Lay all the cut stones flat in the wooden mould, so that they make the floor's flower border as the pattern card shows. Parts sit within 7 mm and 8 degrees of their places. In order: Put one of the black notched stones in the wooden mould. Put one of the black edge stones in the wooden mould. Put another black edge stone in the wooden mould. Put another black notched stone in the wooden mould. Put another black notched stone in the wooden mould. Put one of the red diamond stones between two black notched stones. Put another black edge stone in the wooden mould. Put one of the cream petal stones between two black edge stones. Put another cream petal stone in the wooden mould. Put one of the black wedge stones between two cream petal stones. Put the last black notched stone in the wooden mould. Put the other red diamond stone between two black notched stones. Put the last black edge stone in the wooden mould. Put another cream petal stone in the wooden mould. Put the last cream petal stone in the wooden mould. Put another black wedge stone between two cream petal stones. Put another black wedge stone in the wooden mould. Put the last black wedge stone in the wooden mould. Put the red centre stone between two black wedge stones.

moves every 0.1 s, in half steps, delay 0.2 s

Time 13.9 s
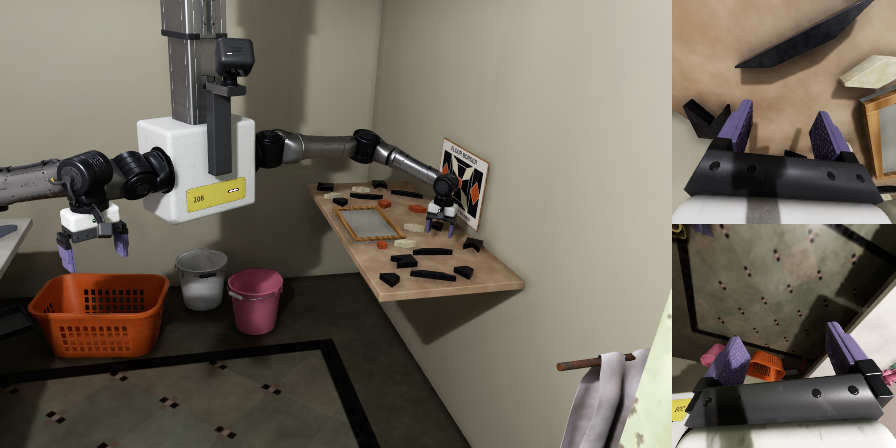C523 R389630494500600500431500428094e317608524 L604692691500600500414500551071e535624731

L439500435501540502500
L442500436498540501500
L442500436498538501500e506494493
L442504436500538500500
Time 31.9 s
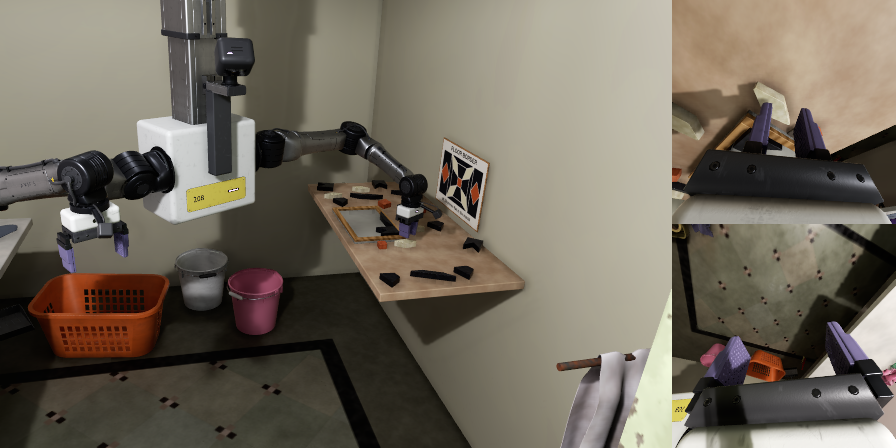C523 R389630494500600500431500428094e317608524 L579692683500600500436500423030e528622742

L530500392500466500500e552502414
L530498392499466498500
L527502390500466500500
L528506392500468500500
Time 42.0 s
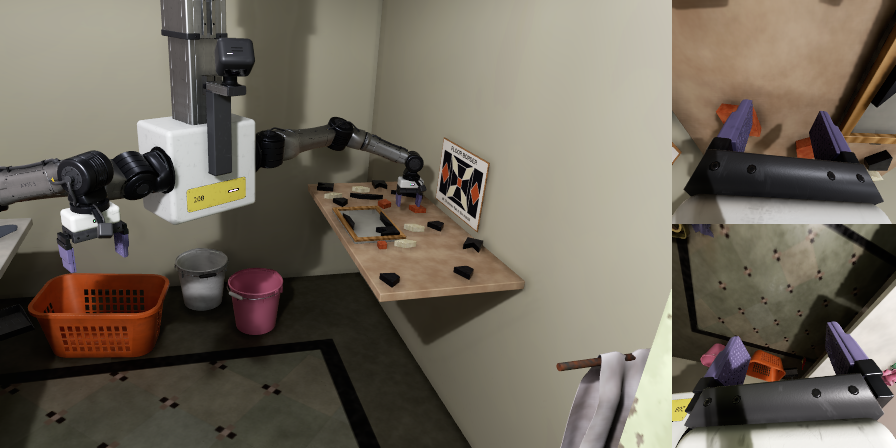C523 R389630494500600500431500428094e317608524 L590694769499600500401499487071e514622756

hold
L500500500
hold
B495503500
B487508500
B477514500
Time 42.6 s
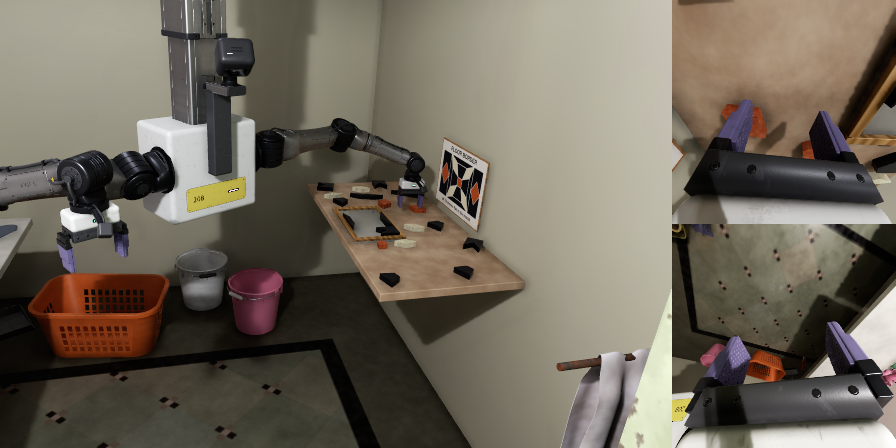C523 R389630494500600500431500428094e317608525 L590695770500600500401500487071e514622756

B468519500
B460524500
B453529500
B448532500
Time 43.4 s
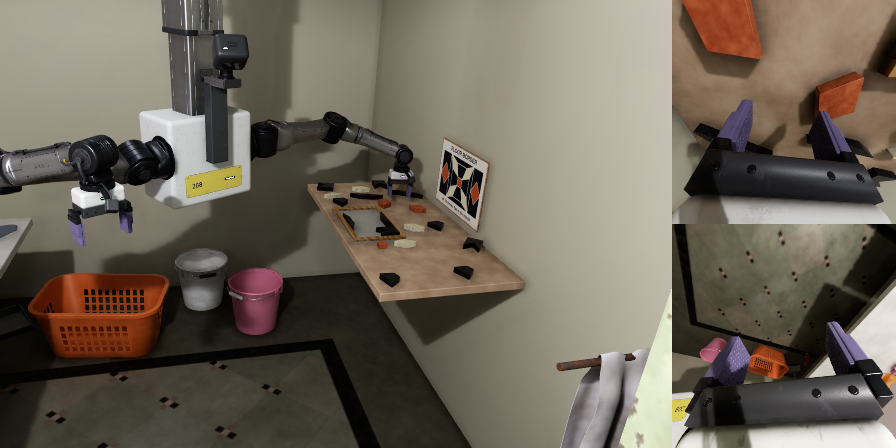C523 R380630530500600500431500428094e307608564 L581695806500600500401500487071e504622796

B442536500
B445533500
B450530500
B457527500
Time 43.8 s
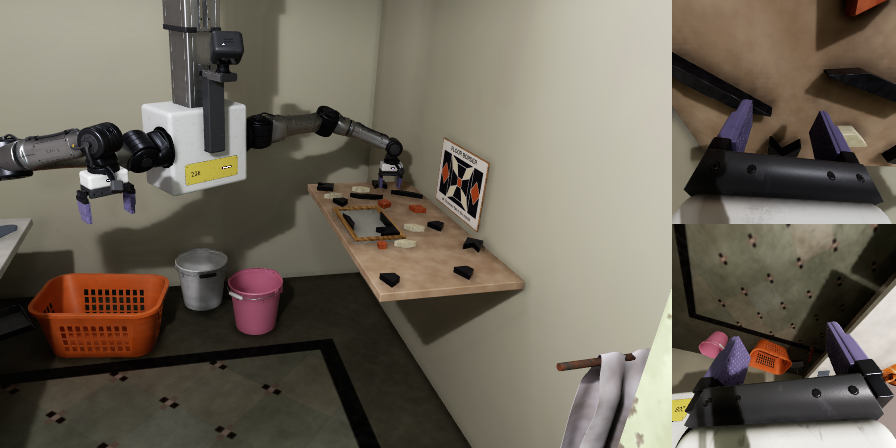C523 R372630558500600500431500428094e299608592 L574695834500600500401500487071e497622823

B465522500
B473516500
B482511500
B491505500
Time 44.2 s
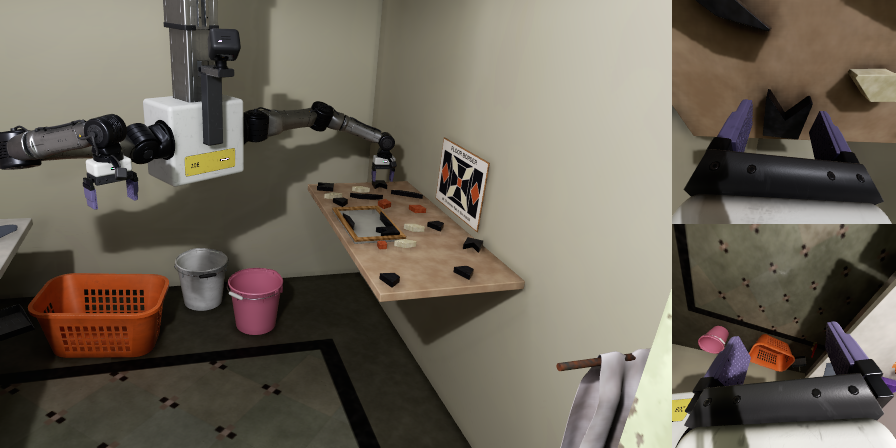C523 R367630578500600500431500428094e295608609 L569695854500600500401500487071e492622840

hold
hold
hold
hold
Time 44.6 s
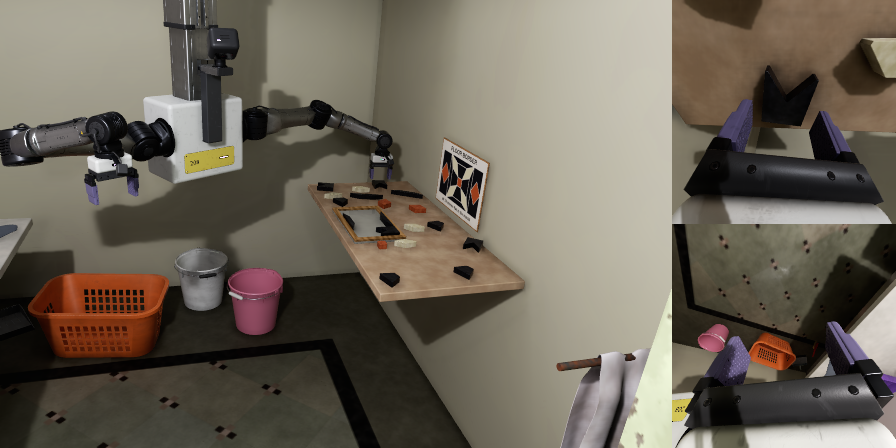C523 R366630581500600500431500428094e294608612 L568695857500600500401500487071e492622843

hold
hold
hold
hold
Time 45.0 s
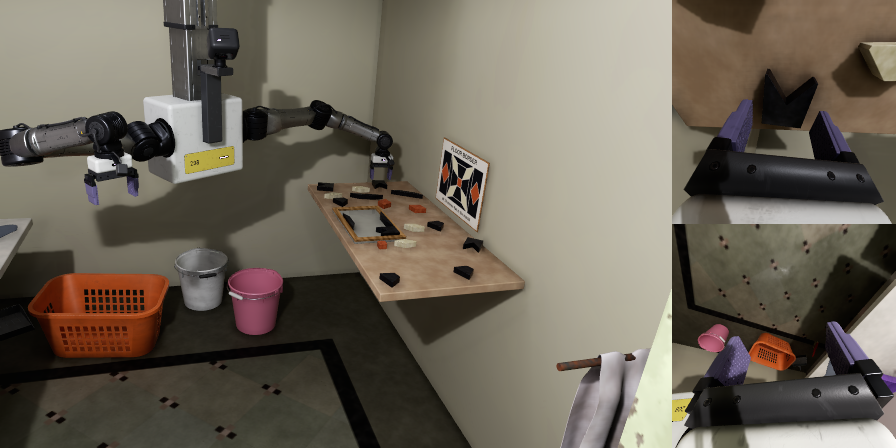C523 R366630581500600500431500428094e294608612 L568695857500600500401500487071e492622843

hold
L498512501
L497524499
L499532498
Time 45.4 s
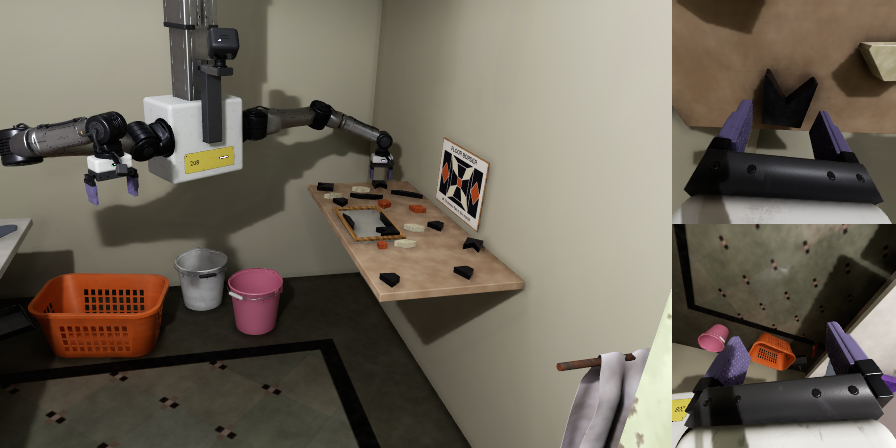C523 R366630581500600500431500428094e294608612 L568695857500600500401500487071e492622843

L500530500
L500520500
L500510500500500500478
hold
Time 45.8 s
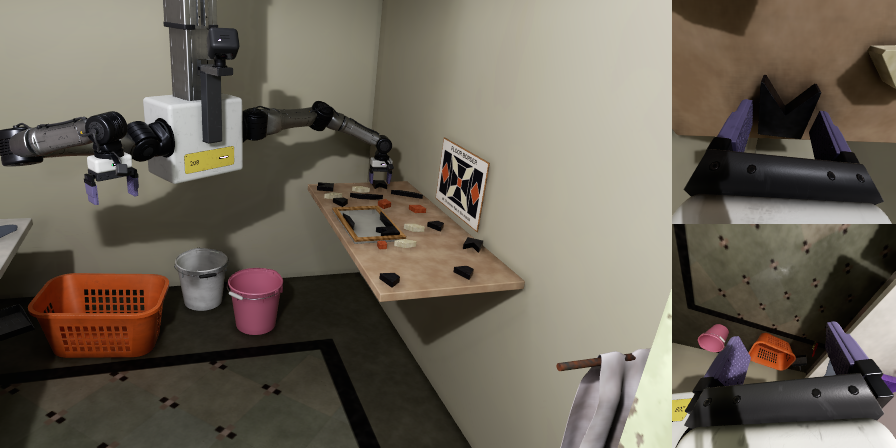C523 R366630581500600500431500428094e294608612 L567701857500600500401500487071e494623841

hold
L500498500
hold
hold
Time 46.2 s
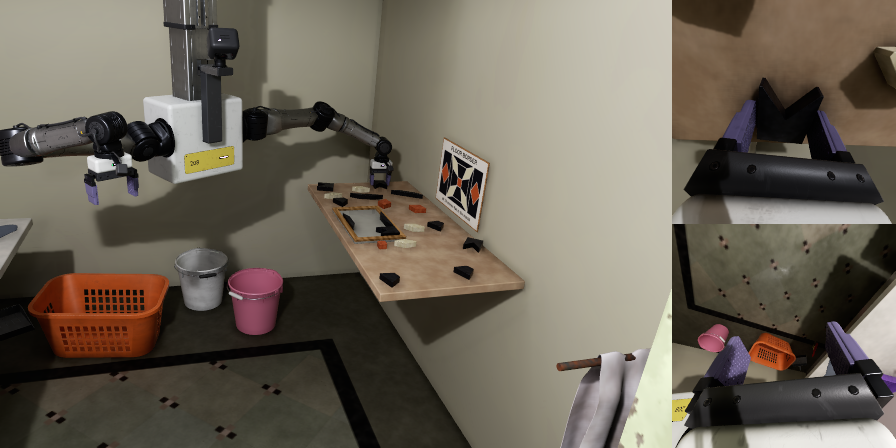C523 R366630581500600500431500428094e294608612 L567702857500600500401500487058e494623841

hold
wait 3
L503498501
hold
hold
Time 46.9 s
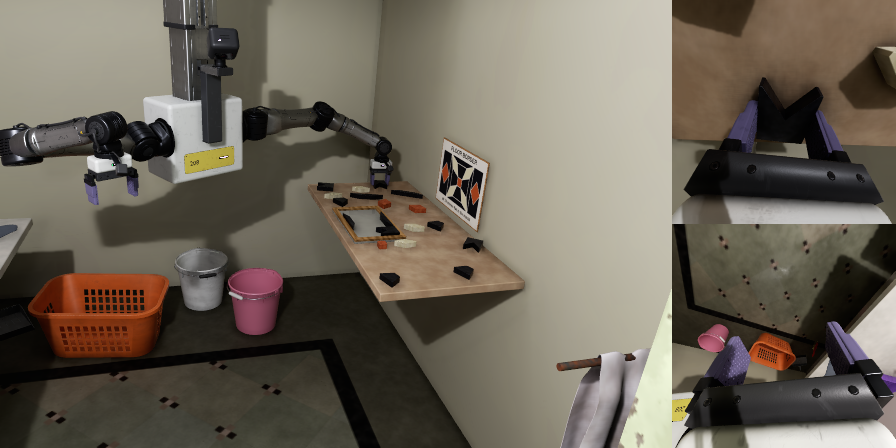C523 R366630581500600500431500428094e294608612 L567702857500600500401500487058e494623840

L500498500
L500496500
L500484500
L499470498500498500500
L495456489500492500500
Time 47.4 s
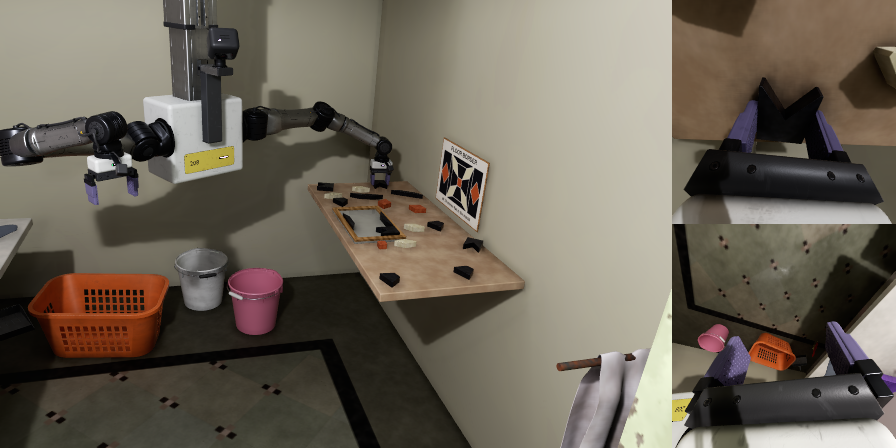C523 R366630581500600500431500428094e294608612 L567701857500600500401500487058e494623841

L490448476500482500500
L479456450500472500500
L470470430500464500500
L466484417498462501500
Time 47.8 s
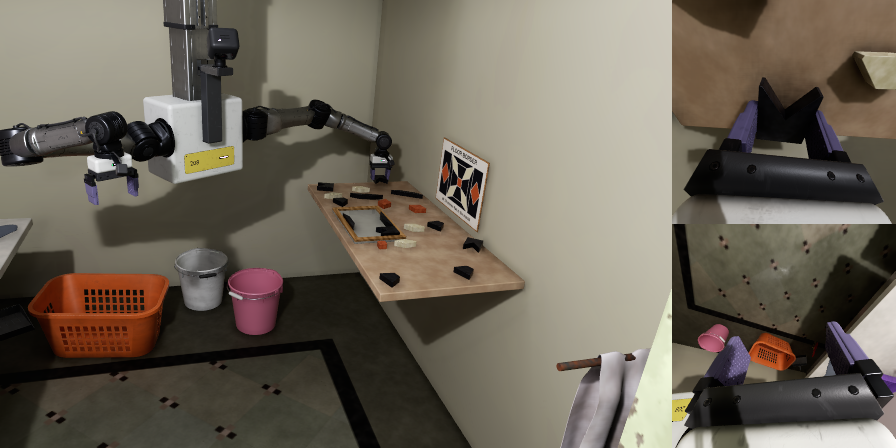C523 R366630581500600500431500428094e294608612 L566692853500600500402500479058e487620846

L466494415498460501500
L466500417498460501500e482502514
L466500417498460501500e486502508
L466500415498460501500
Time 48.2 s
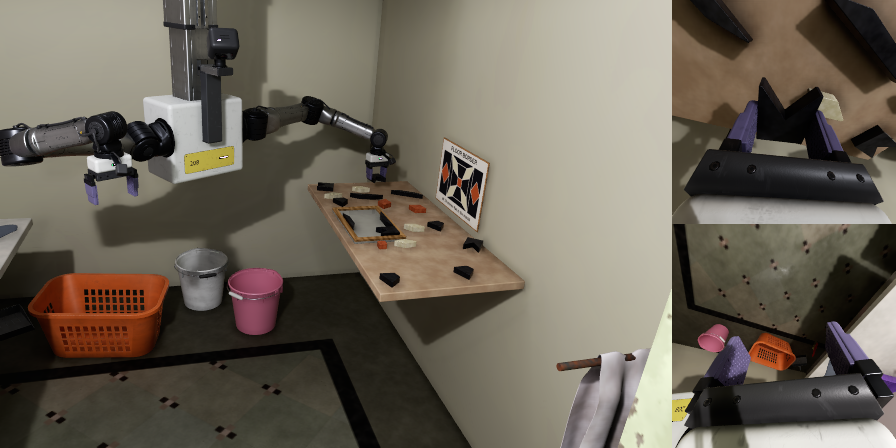C523 R366630581500600500431500428094e294608612 L559689837501600500412501453058e482618850

L466500415501460502500
L466500417501460502500
L466500417498460501500
L464500417498460501500
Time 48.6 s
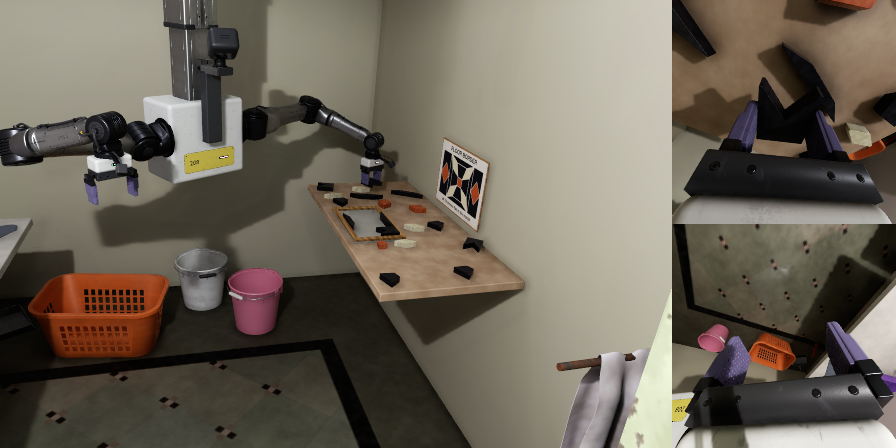C523 R366630581500600500431500428094e294608612 L552690820500600501429501430058e481618851

L464500417498460501500
L466500417500460500500e518510490
L468498416500460500500
L466498417500460500500
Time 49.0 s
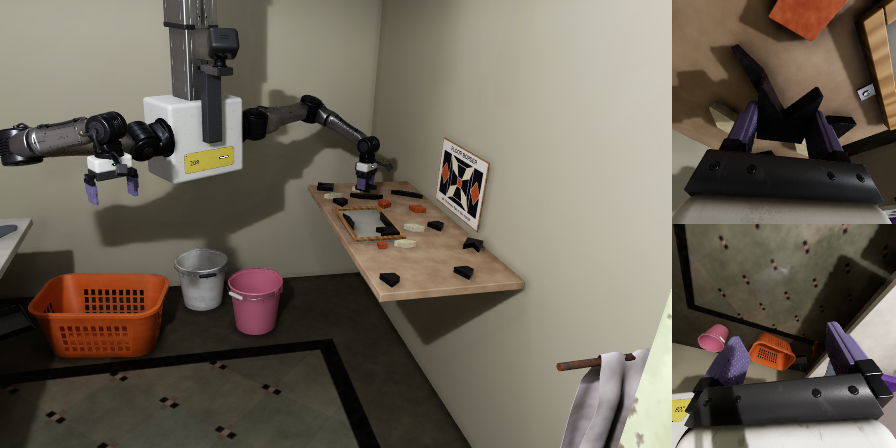C523 R366630581500600500431500428094e294608612 L545690803500600500451500413058e483618849

L465500419498460501500
L467500418498460501500
L466498417498460501500
L466500417500460500500
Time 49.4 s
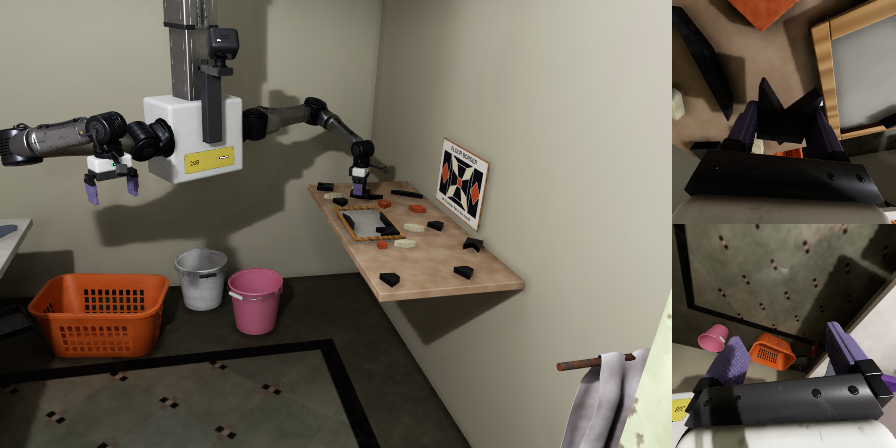C523 R366630581500600500431500428094e294608612 L538690786500600500478500403058e489619845

L467502418500460500500
L469506424501462502500
L473510433500466500500
L479512452500472500500
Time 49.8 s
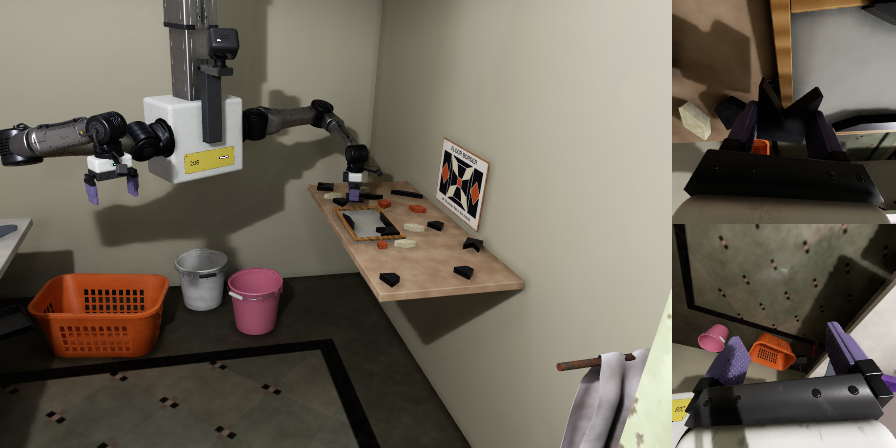C523 R366630581500600500431500428094e294608612 L531690768500600500506500400058e497621838

L487510471498480501500
L494508487498488501500
L498504494500494500500
hold
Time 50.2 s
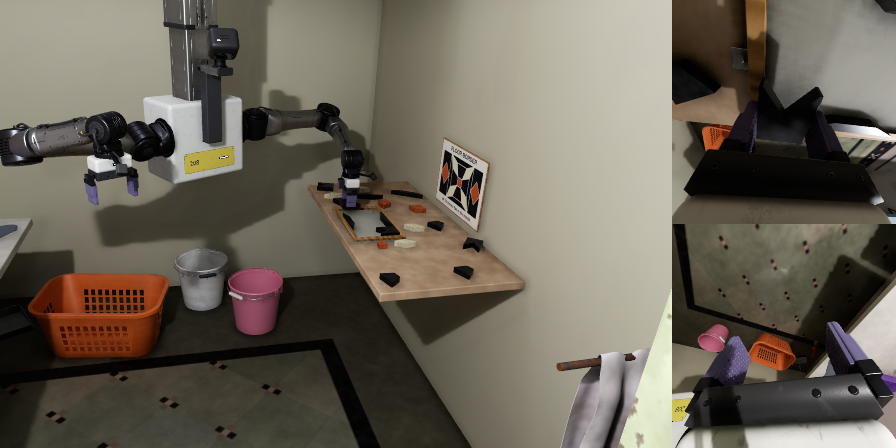C523 R366630581500600500431500428094e294608612 L527692759500600500524500403058e502622833

hold
hold
hold
hold
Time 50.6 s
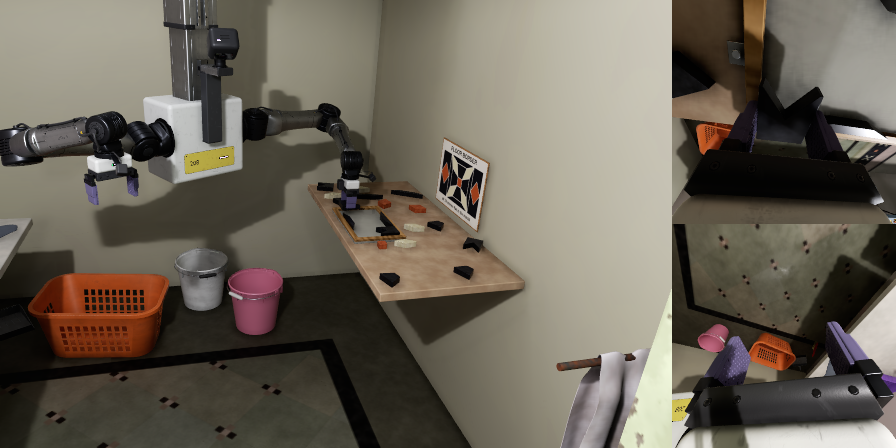C523 R366630581500600500431500428094e294608612 L527693759500600500525500403058e502622833

L503500501
L503504503500502500500
L502508504
L501510502
L500510500
L500510500
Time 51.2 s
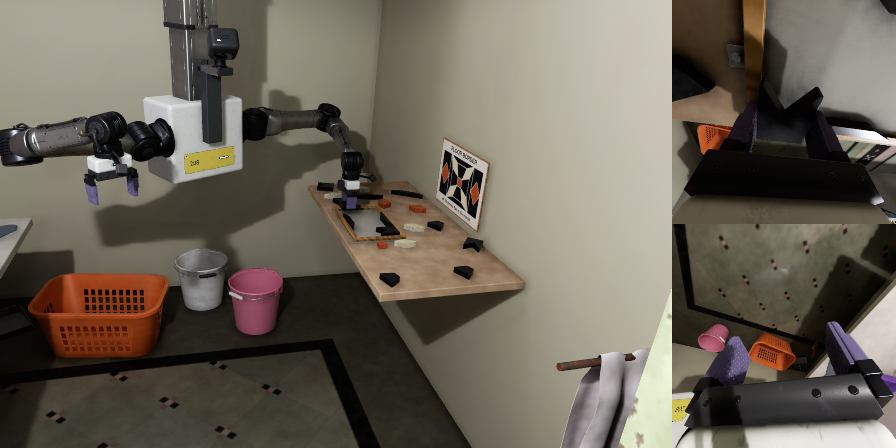C523 R366630581500600500431500428094e294608612 L527694760500600500524500403058e502622833

L500510500
L502510499
L502510499
L501512502
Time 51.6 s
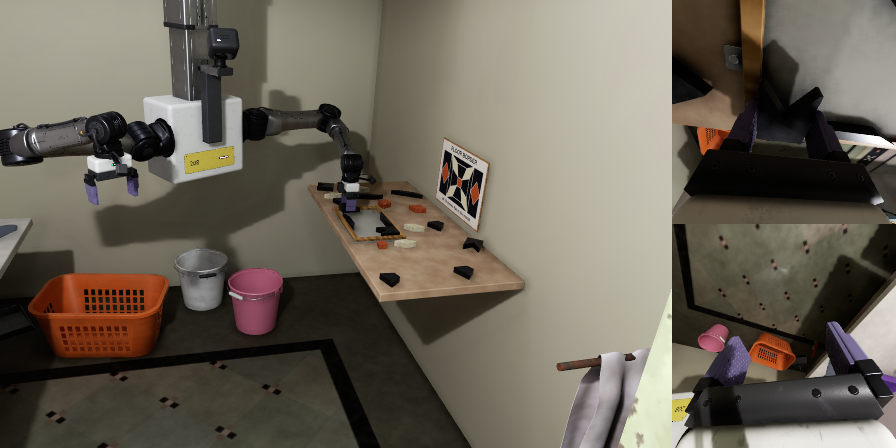C523 R366630581500600500431500428094e294608612 L527697760500600500524500403058e502623832

L499510503
L494506502
L494504502
hold
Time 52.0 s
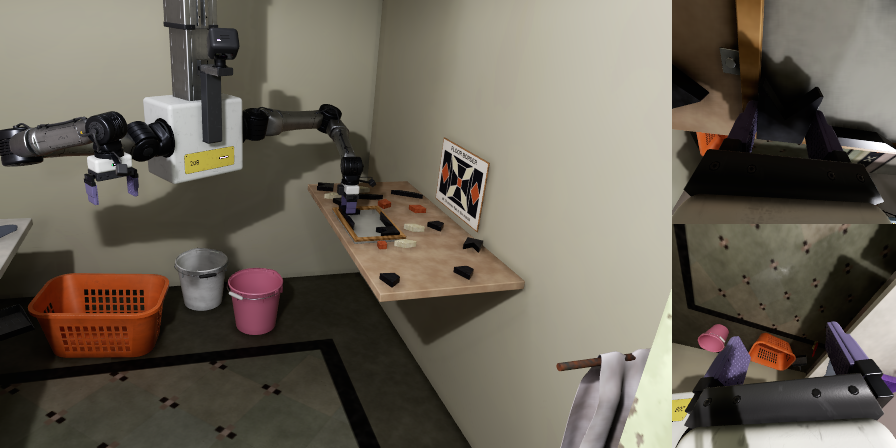C523 R366630581500600500431500428094e294608612 L527699760500600500524500403058e503623832

L498502501500500500510
L498502501500500500506
hold
hold
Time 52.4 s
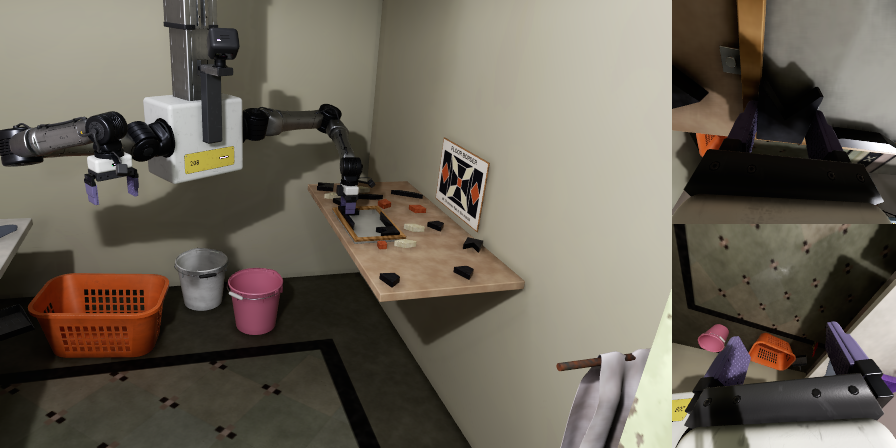C523 R366630581500600500431500428094e294608612 L527700760500600500525500403058e502623832

hold
hold
hold
hold
L500486500
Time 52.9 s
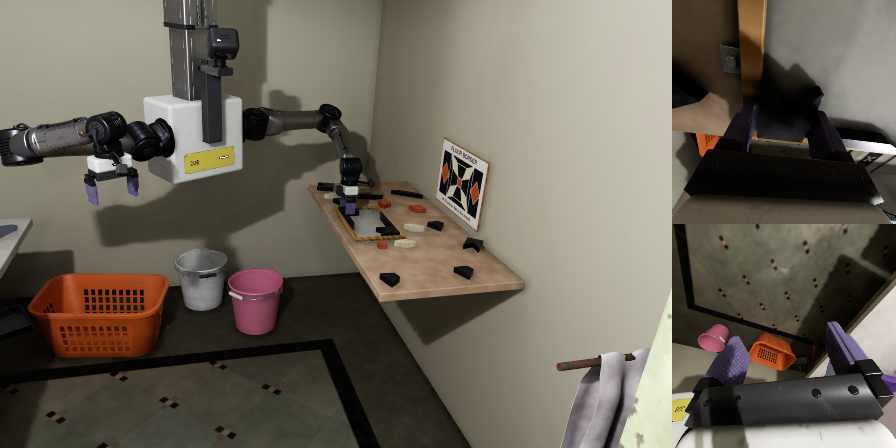C523 R366630581500600500431500428094e294608612 L527700760500600500524500403064e502623832

L501474502
L497466514500502500500
L492468532500504500507
L483476562500508500500
L476484586500510500500e431484567
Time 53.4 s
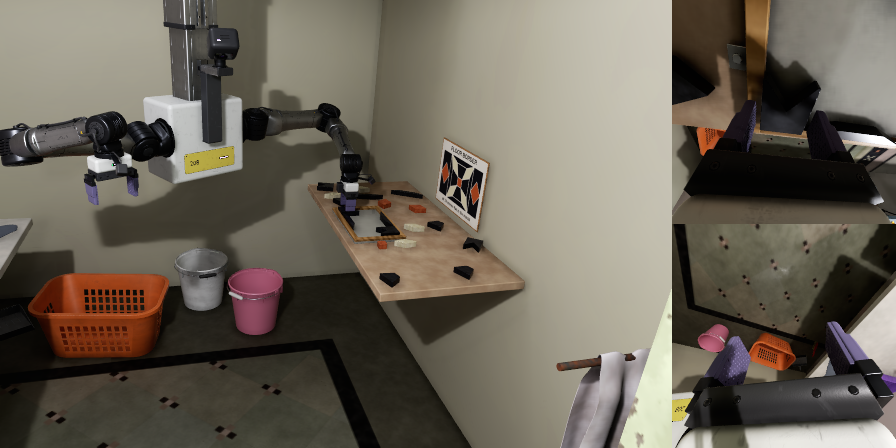C523 R366630581500600500431500428094e294608612 L526694762500600500524500403064e499621836

L474492601501512502500e419486570
L472496601501512502500e414486563
L474500601500512500500
L474502601500512500500
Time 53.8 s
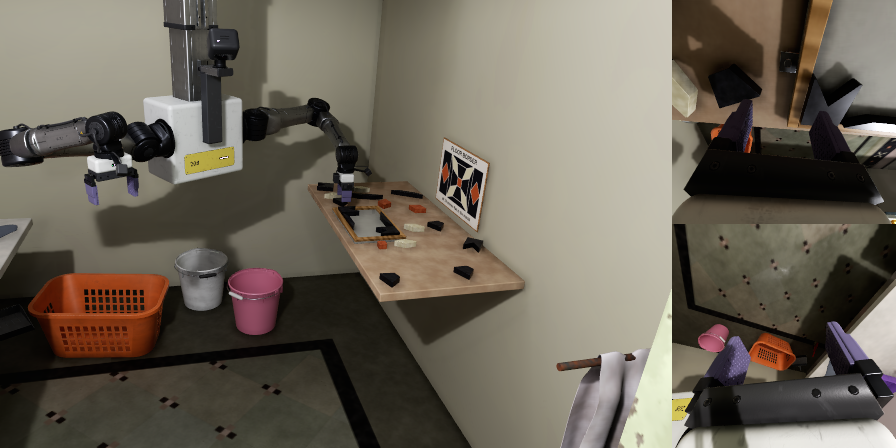C523 R366630581500600500431500428094e294608612 L522691780500600500516500401071e483618849

L474500601500512500500
L474500601500510500500e408480539
L474500601500510500500e411482532
L474500601500512500500e413480526
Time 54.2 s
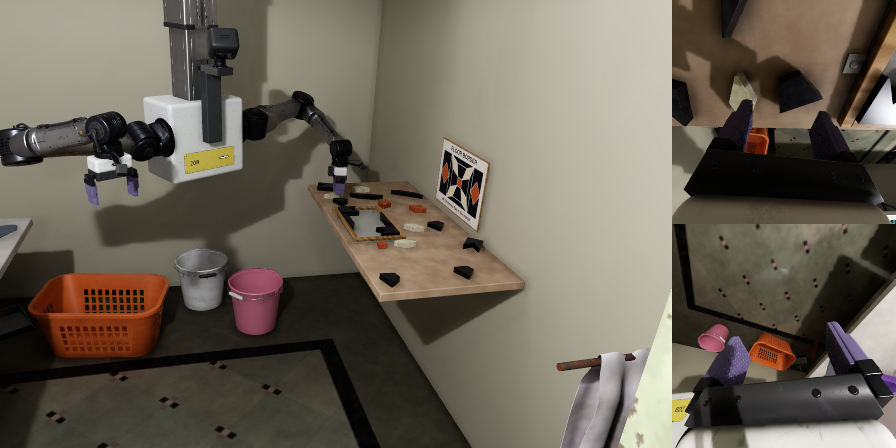C523 R366630581500600500431500428094e294608612 L516691800500600500508500400071e465613858

L474502601500512500500e421478519
L474506601500512500500e428482514
L477510593503510501500e439486511
L478514581503510501500e455492506
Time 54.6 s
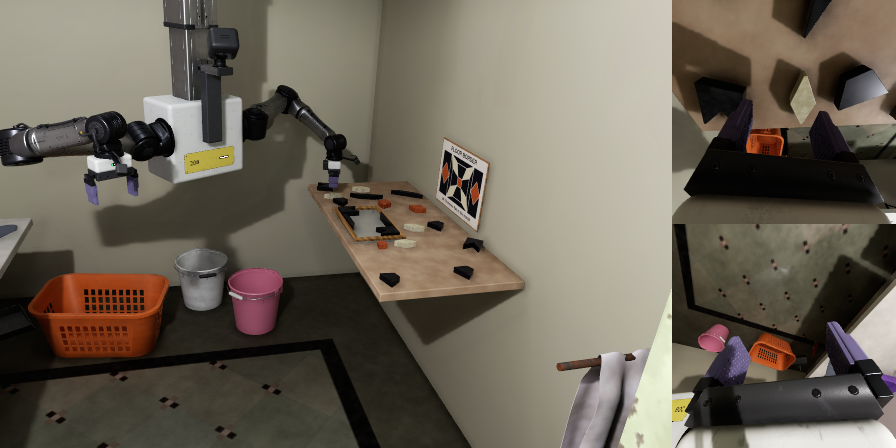C523 R366630581500600500431500428094e294608612 L511692821500600499500499400071e448609863

L486518558
L492520536500504500500
L496514517
L499506507
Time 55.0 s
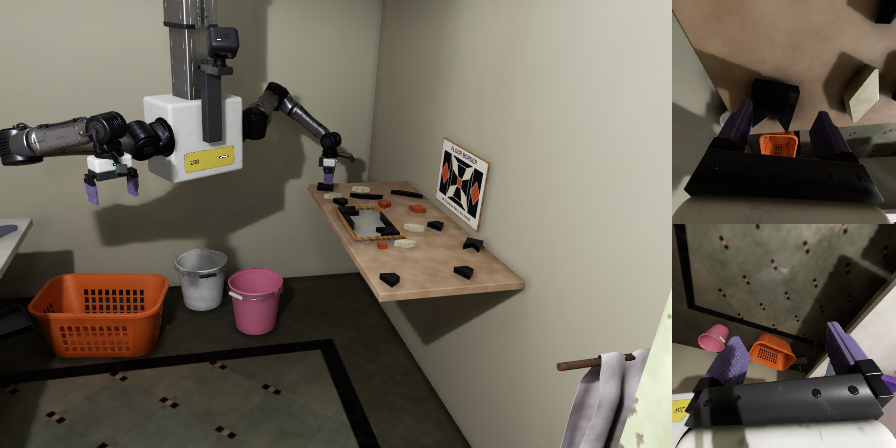C523 R366630581500600500431500428094e294608612 L507695836500600500494500400071e441608864

hold
hold
hold
hold
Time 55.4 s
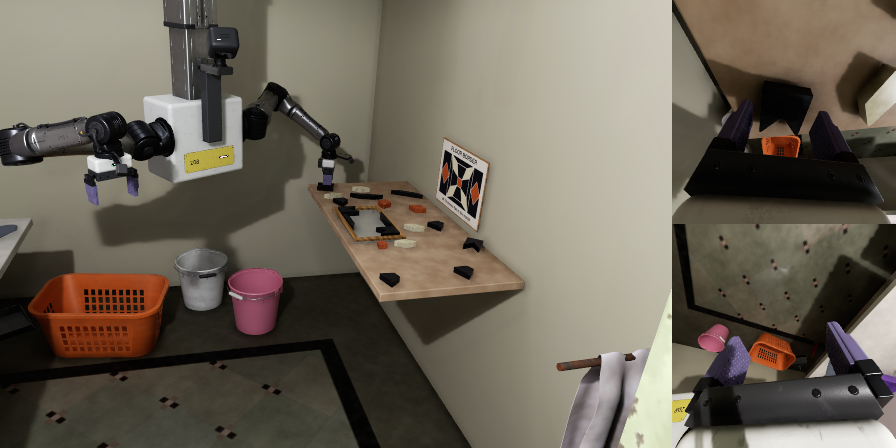C523 R366630581500600500431500428094e294608612 L506696837500600500493500400071e441609864

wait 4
L500502500
hold
hold
hold
L497508499
L496518500499500498500
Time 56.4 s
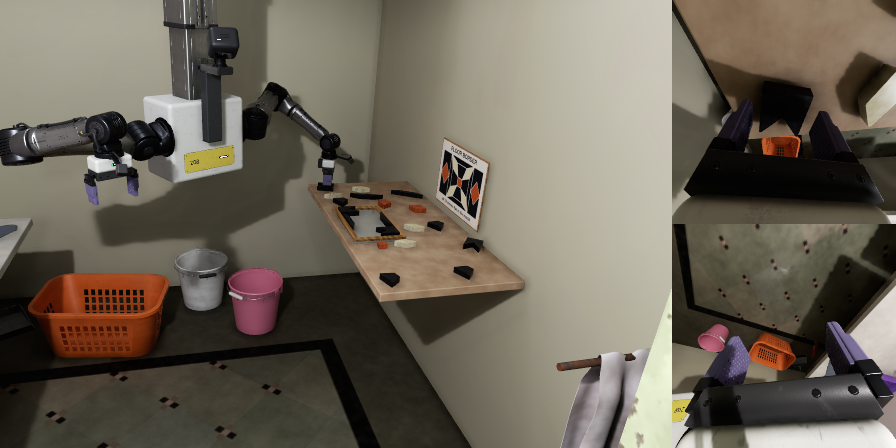C523 R366630581500600500431500428094e294607612 L506696837500600500493500400071e441609864

L496526502
L498524501
L500516500
L502508499500500500478
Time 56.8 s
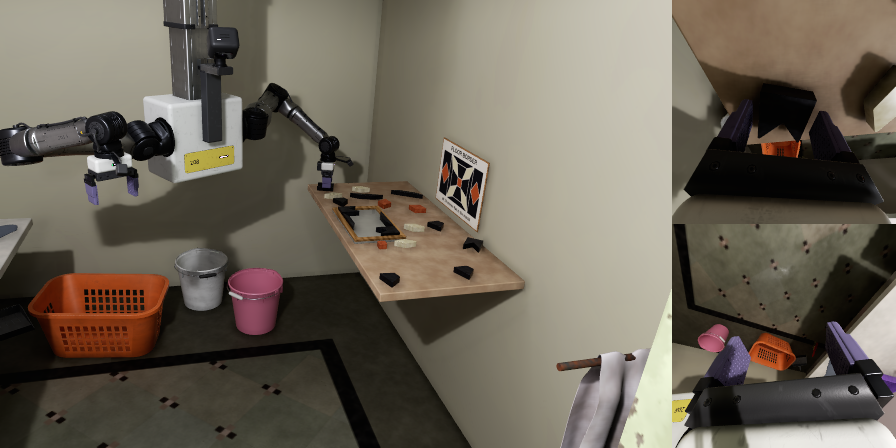C523 R366630581500600500431500428094e294607612 L506701837500600500493500400071e442610864

hold
L500500500
hold
hold
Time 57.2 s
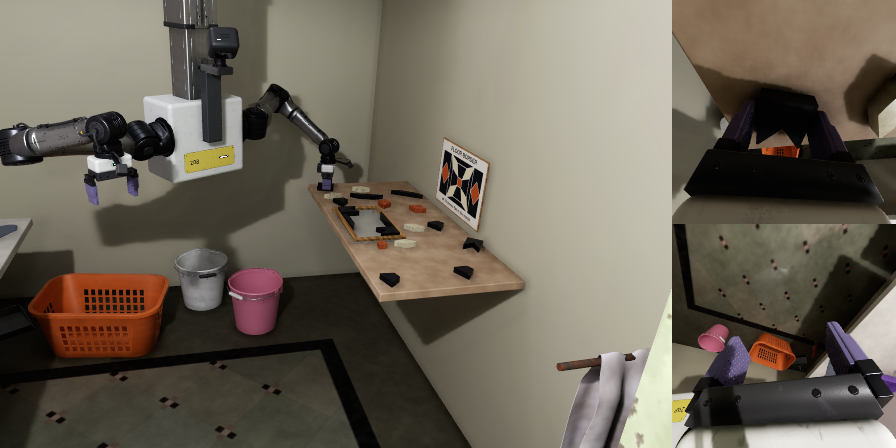C523 R366630581500600500431500428094e294607612 L506702837500600500493500400058e443610864

hold
L500484500e489500500
L502468499
L508454488
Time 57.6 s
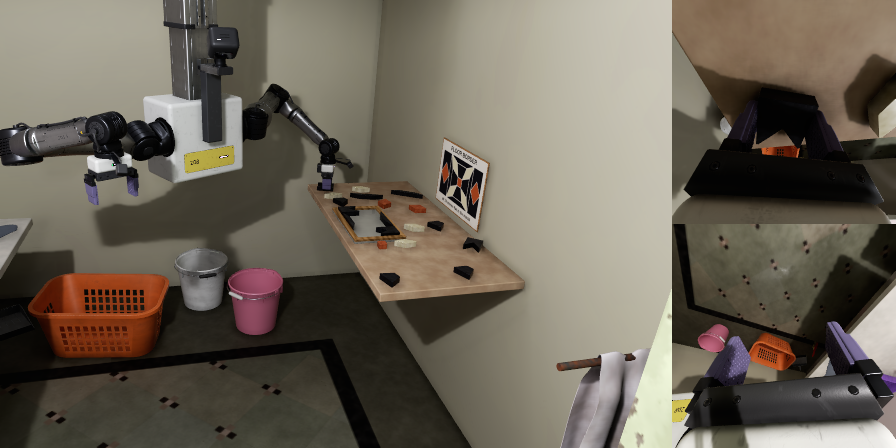C523 R366630581500600500431500428094e294608612 L506701837500600500493500400058e442610864

L518448471500496500500
L536456441500492500500
L550468420500490500500e564508492
L560484407500490500500e587522484
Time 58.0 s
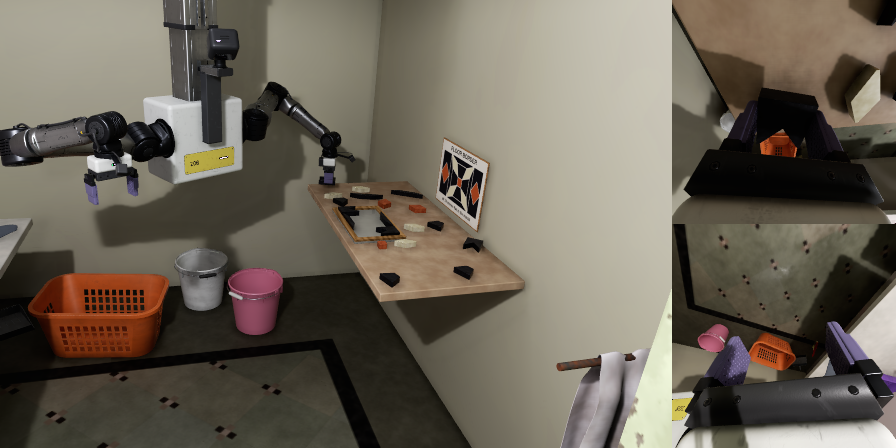C523 R366630581500600500431500428094e294608612 L509692831500600500496500400058e444608863

L561494404500488500500e593524479
L557500406498488501500e595526472
L559498405497488499500e591522469
L557500406500488500500e593522462
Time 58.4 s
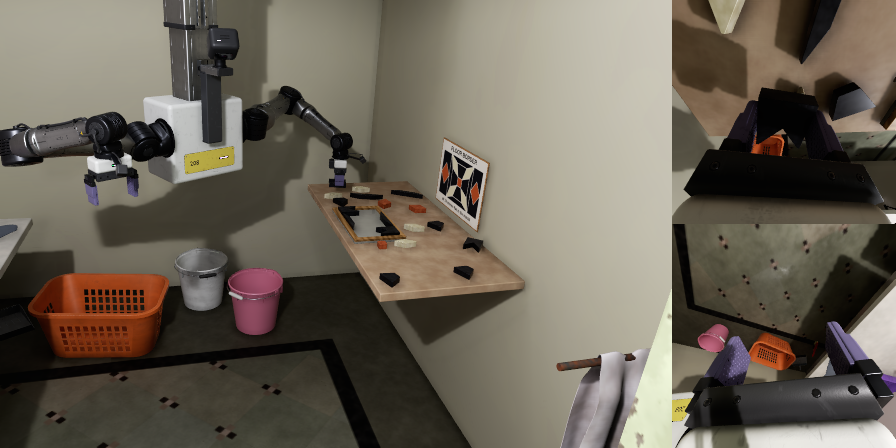C523 R366630581500600500431500428094e294608612 L521690812500600500504500400058e462612859

L559498405500488500500e592524456
L557498406500488500500
L557498406499488498500
L557502406500490500500
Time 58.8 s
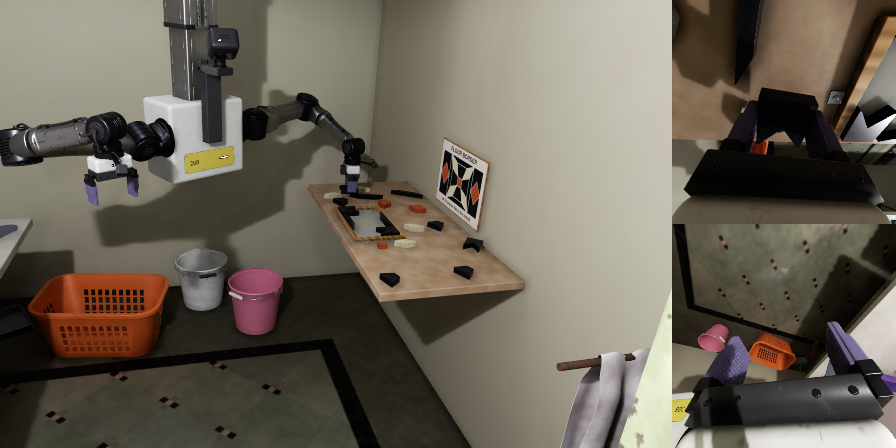C523 R366630581500600500431500428094e294608612 L533690793500600500513500401058e481617850

L558504408500490500500
L553504412500490500500
L547508423499490498500
L534512446499492498500
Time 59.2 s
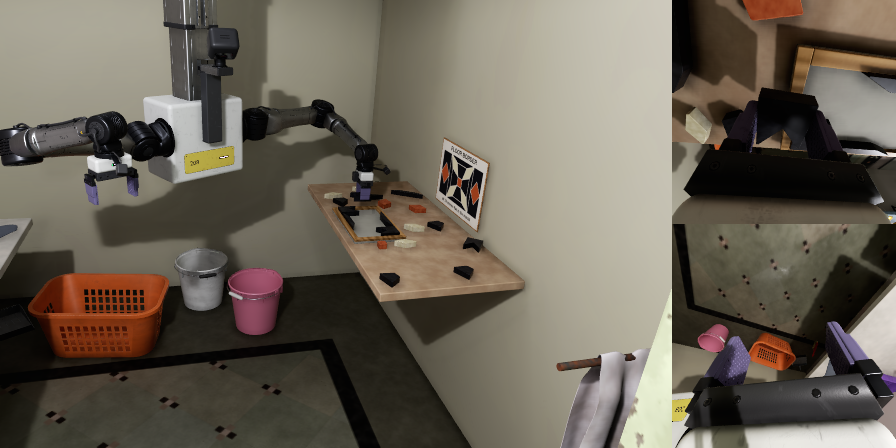C523 R366630581500600500431500428094e294608612 L545690774500600500521500402058e498621837

L521512467
L511508484500498500500
hold
hold
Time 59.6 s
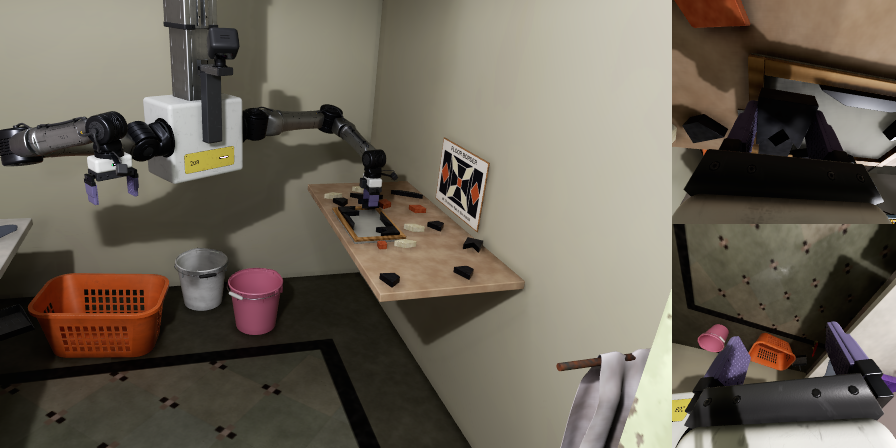C523 R366630581500600500431500428094e294608612 L550693765500600500524500403058e505623829

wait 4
L500502500
L498506501
L498510501
L500510500
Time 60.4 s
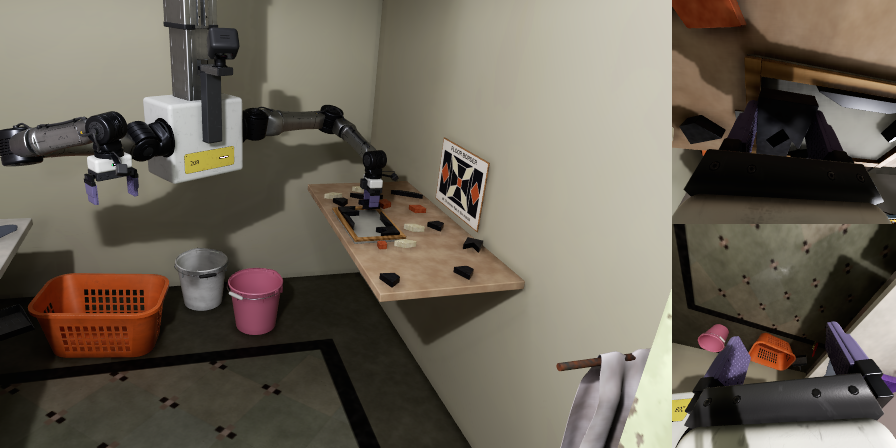C523 R366630581500600500431500428094e294608612 L550693765500600500524500403058e505623829

L500510500
L500510500
L500512500
L500512500
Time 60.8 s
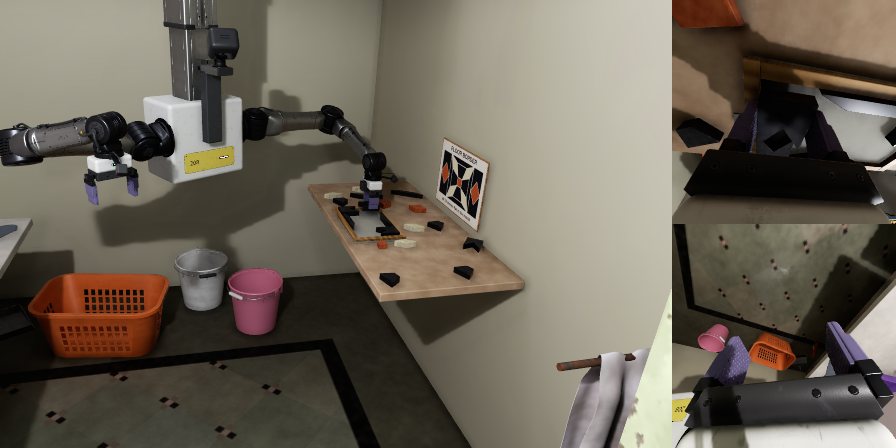C523 R366630581500600500431500428094e294608612 L550696765500600500524500403058e505623829

L501512502
L501510502
L501508502
L503506503
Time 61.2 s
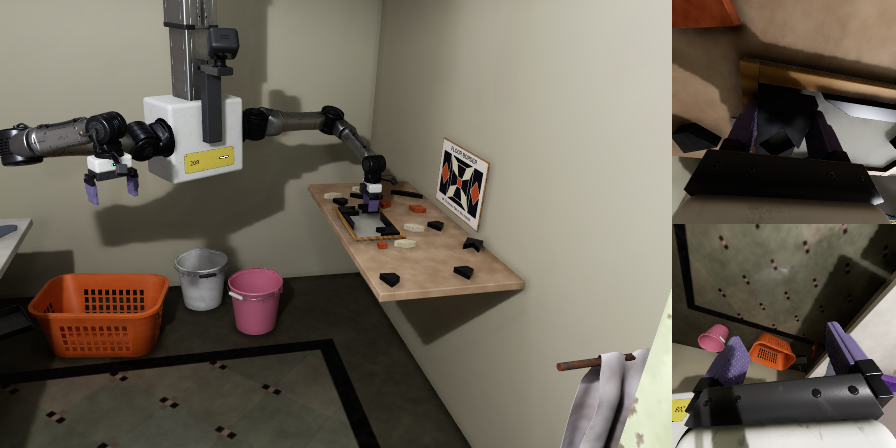C523 R366630581500600500431500428094e294608612 L550698766500600500524500403058e506624828

L504504505
hold
L501502502502498499510
L501502502502498499506
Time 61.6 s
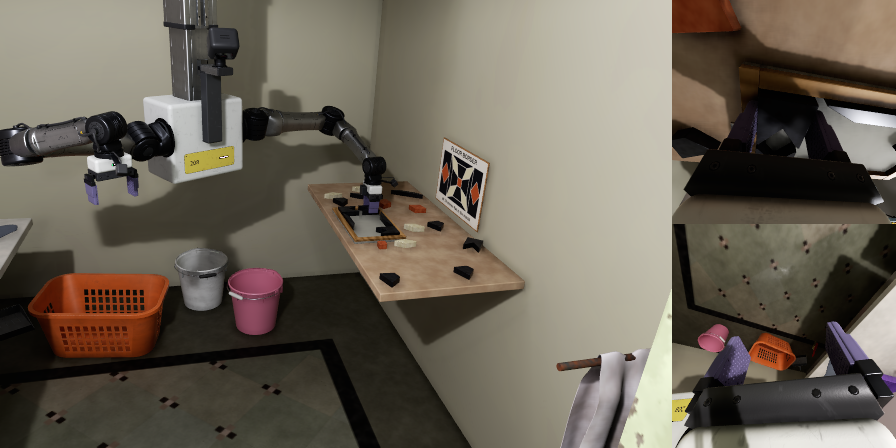C523 R366630581500600500431500428094e294608612 L551700766500600500524500403058e506624828

L500500500500500500500
hold
hold
hold
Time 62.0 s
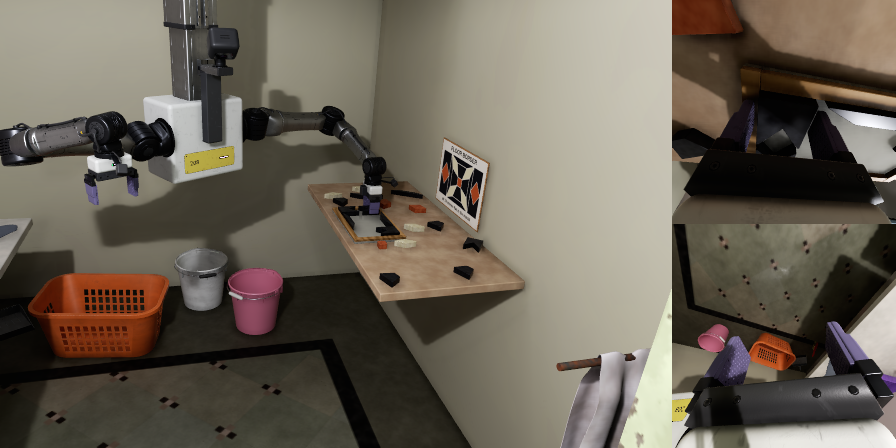C523 R366630581500600500431500428094e294608612 L551700766500600500525500403064e506624828

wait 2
L500488500
L501474502
L507466510500494500500
L516466522500488500494
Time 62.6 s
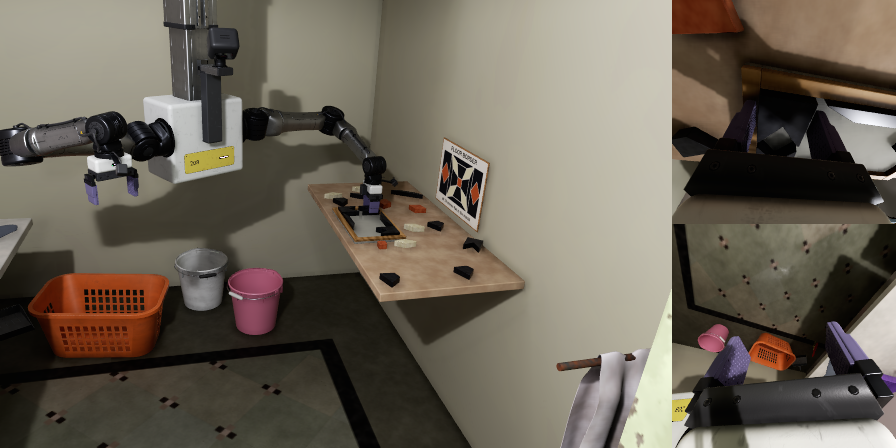C523 R366630581500600500431500428094e294608612 L551698766500600500525500403064e505624829

L530474544500476500500
L542482562500466500500
L547494573500460500500
L549502573500462500500
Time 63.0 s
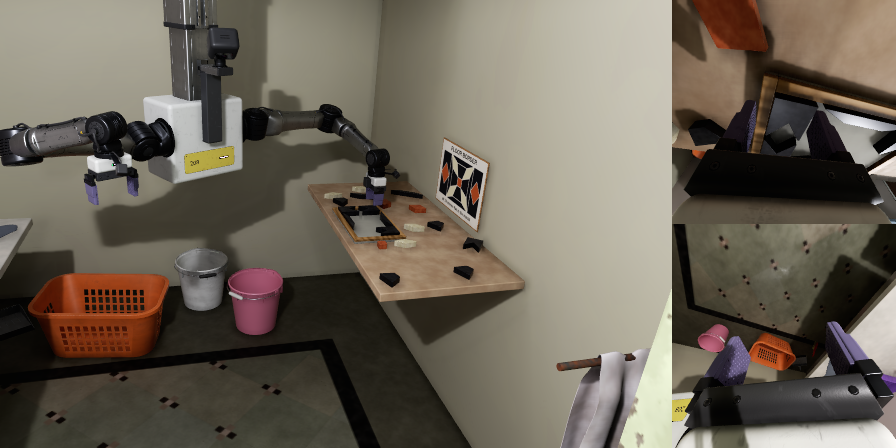C523 R366630581500600500431500428094e294608612 L556692774500600500540500408059e503622832

L544510566500464500500
L540514557500468500500
L529518542500476500500
L518520527502486499500
